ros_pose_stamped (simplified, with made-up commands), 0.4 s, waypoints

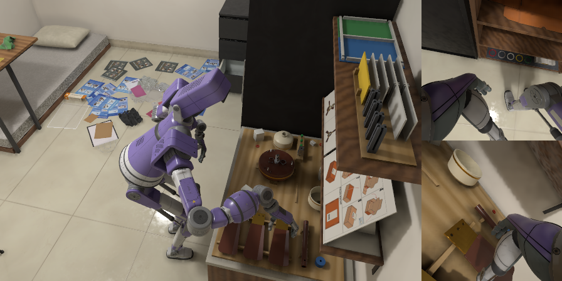R 530 -416 857, -5 -27 -96, 98 -20 0, 83, tips 15 -2 125, 21 96 125, 4 96 125, -12 96 121. L 122 312 540, -59 -53 -60, -65 -12 75, 96, tips 15 12 123, 21 -106 124, 4 -106 125, -13 -107 122. Base. Camera 219 -1171 2181, 0 71 -71, 100 -2 -1
right_pose: {position: {x: 0.5299, y: -0.4163, z: 0.8570}, orientation: {x: 0.766, y: 0.628, z: -0.106, w: 0.087}}
right_gripper: {position: 0.0832}
right_thumb: {thumb_x: 0.0150, thumb_y: -0.0024, thumb_z: 0.1246}
right_index: {index_x: 0.0206, index_y: 0.0961, index_z: 0.1254}
right_middle: {middle_x: 0.0038, middle_y: 0.0955, middle_z: 0.1253}
right_ring: {ring_x: -0.0123, ring_y: 0.0963, ring_z: 0.1213}
left_pose: {position: {x: 0.1224, y: 0.3123, z: 0.5403}, orientation: {x: 0.741, y: -0.503, z: -0.108, w: 0.432}}
left_gripper: {position: 0.0960}
left_thumb: {thumb_x: 0.0151, thumb_y: 0.0120, thumb_z: 0.1231}
left_index: {index_x: 0.0211, index_y: -0.1057, index_z: 0.1242}
left_middle: {middle_x: 0.0040, middle_y: -0.1062, middle_z: 0.1253}
left_ring: {ring_x: -0.0125, ring_y: -0.1069, ring_z: 0.1216}
base: {forward: 0.0000, left: 0.0000, turn_left: 0.000}

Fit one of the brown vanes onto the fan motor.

right_pose: {position: {x: 0.5276, y: -0.4220, z: 0.8156}, orientation: {x: 0.766, y: 0.628, z: -0.106, w: 0.087}}
right_gripper: {position: 0.0837}
right_thumb: {thumb_x: 0.0151, thumb_y: -0.0027, thumb_z: 0.1245}
right_index: {index_x: 0.0205, index_y: 0.0962, index_z: 0.1253}
right_middle: {middle_x: 0.0038, middle_y: 0.0957, middle_z: 0.1253}
right_ring: {ring_x: -0.0123, ring_y: 0.0969, ring_z: 0.1214}
base: {forward: 0.0000, left: 0.0001, turn_left: 0.000}
